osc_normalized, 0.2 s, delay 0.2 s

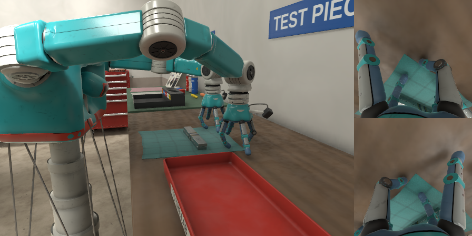R 572 -165 12, -1 -1 -100, -100 -3 1, 36, tips 0 -25 123, 90 0 114, 0 25 123, -95 0 110. L 545 53 12, 0 0 -100, 100 2 0, 36, tips 0 25 123, 95 0 110, 0 -24 122, -90 0 114. Base. Camera 346 -861 267, 6 97 -23, 100 -7 -3

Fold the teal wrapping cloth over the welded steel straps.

[-0.007, -0.002, 0.003, 0.000, 0.000, 0.000, 0.64, 0.000, 0.025, -0.007, 0.000, 0.000, 0.000, 0.000, -0.018, -0.002, 0.000, 0.000, 0.000, -0.009, -0.001, 0.001, 0.000, 0.000, 0.000, 0.64, 0.000, -0.021, 0.001, 0.000, 0.000, 0.000, 0.000, 0.020, 0.002, 0.000, 0.000, 0.000, 0.000, 0.000, 0.000]
